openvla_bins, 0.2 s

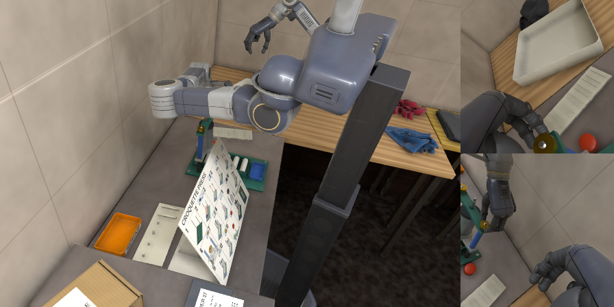R 115 -443 1359, -10 77 63, -97 7 -25, 42, tips 15 18 125, 24 76 125, 7 75 125, -10 41 66, -22 39 59. L -83 -191 1326, -11 77 63, -28 59 -76, 18, tips 16 -31 123, 24 -68 126, 5 -61 123, -10 -43 56, -22 -42 51. Base. Camera 1744, 10 -77 -63

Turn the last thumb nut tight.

128 128 128 128 128 128 113 128 128 128 128 128 128 128 128 128 128 128 128 128 128 128 128 128 129 128 132 131 9 128 128 128 128 128 128 128 128 128 128 128 128 128 128 128 128 128 128
